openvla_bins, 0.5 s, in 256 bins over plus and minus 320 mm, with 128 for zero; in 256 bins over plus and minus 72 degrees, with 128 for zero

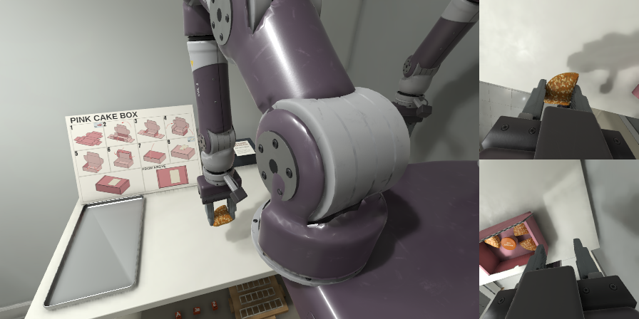R 481 -57 747, 0 85 52, 100 -4 6, 50. L -47 144 607, 0 85 52, 93 -19 31, 44. Base. Camera 1418, -1 -85 -53

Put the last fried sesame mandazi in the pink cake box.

128 128 128 128 128 128 135 184 116 144 128 139 135 119 128 128 128
